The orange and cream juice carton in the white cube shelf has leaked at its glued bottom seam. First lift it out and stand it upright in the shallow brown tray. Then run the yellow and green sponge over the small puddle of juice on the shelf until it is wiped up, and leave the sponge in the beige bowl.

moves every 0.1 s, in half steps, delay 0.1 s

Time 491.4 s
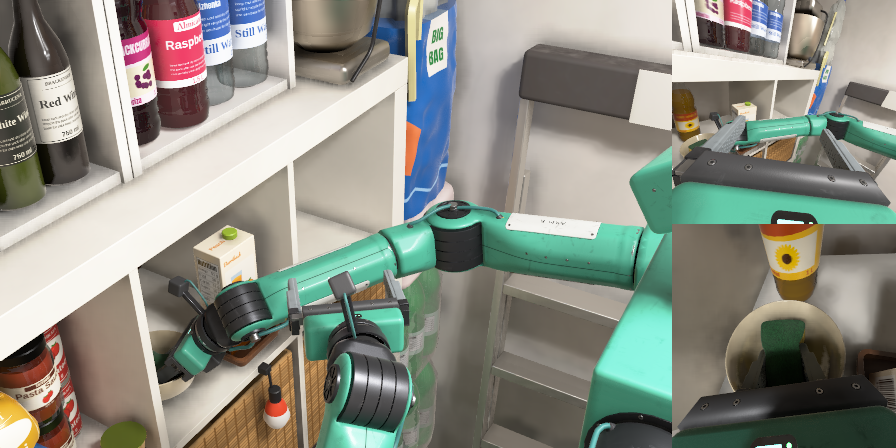C532 R421721494427567514522502598046e547678525 L498648453486507599599500514110e488719347

hold
hold
hold
hold
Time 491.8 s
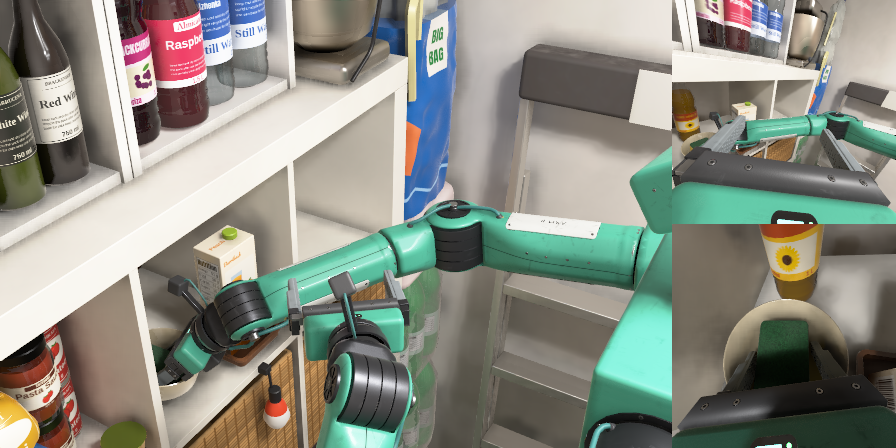C532 R421721494427567514522502598076e547677525 L498648453486507599599500514110e488719347

hold
hold
hold
hold
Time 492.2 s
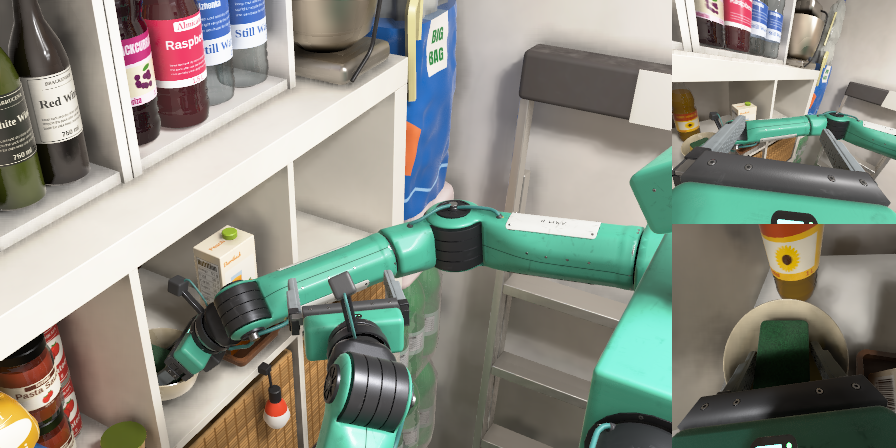C532 R421721494427567514522502598076e547677525 L498648453486507599599500514110e488719348

hold
hold
hold
hold
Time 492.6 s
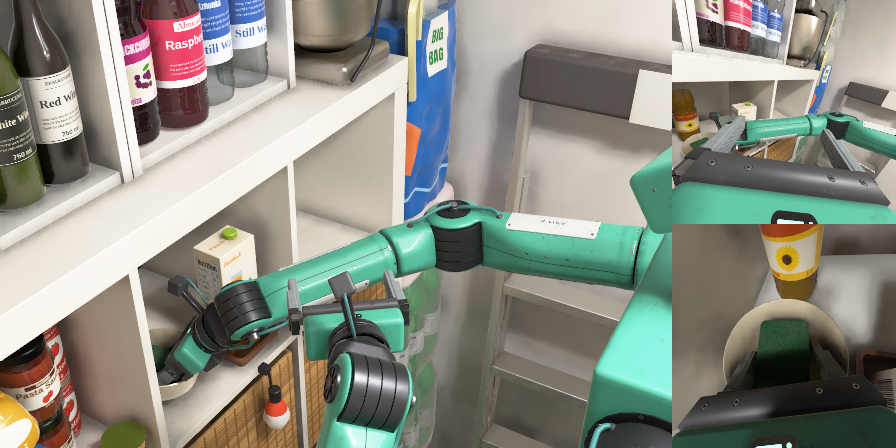C532 R421721494427567514522502598076e547677525 L498648453486507599599500514110e488719348

hold
hold
hold
hold
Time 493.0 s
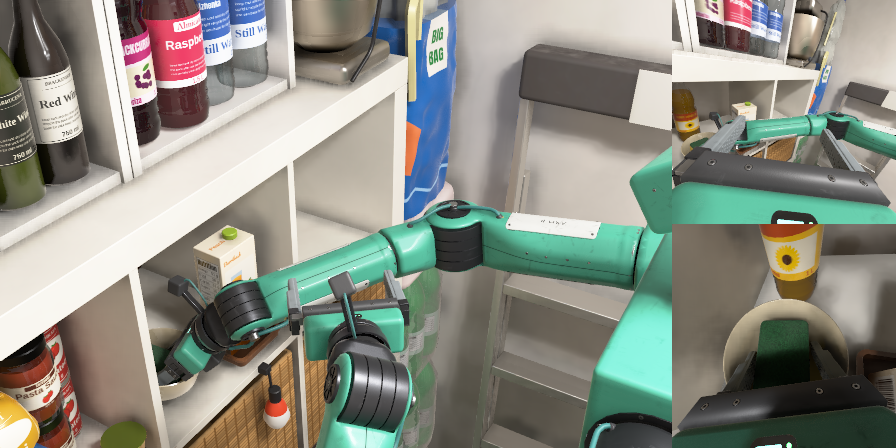C532 R421721494427567514522502598076e547677525 L498648453486507599599500514110e488719348

hold
hold
hold
hold
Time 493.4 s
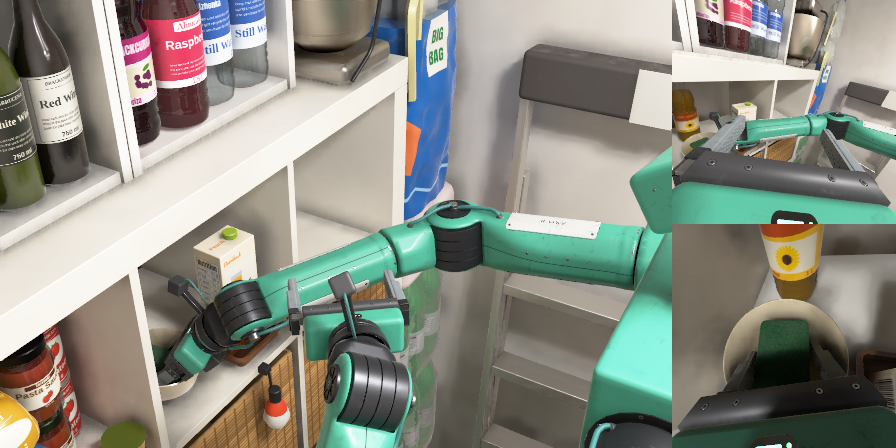C532 R421721494427567514522502598076e547677525 L498648453486507599599500514110e488719347

hold
hold
hold
hold
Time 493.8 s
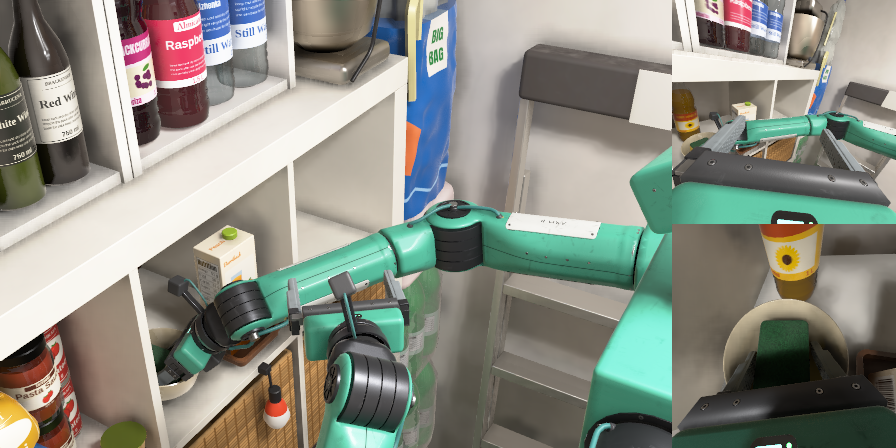C532 R421721494427567514522502598076e547677525 L498648453486507599599500514110e488719347

hold
hold
hold
hold
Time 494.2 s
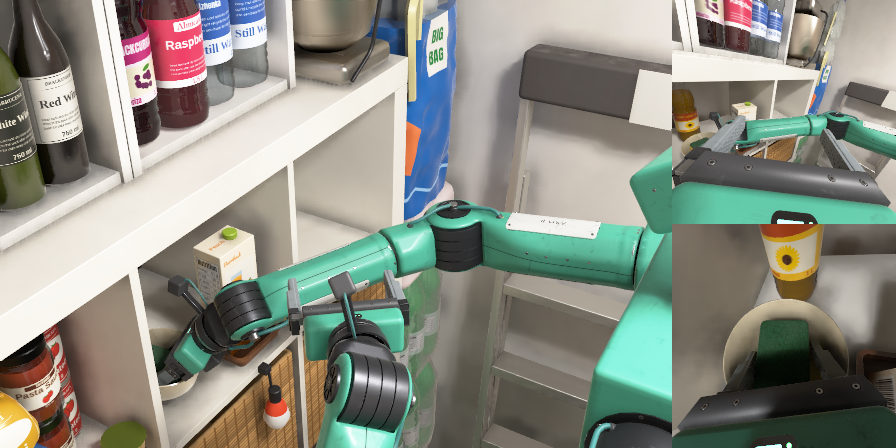C532 R421721494427567514522502598076e547677525 L498648453486507599599500514110e488719347

hold
hold
hold
hold
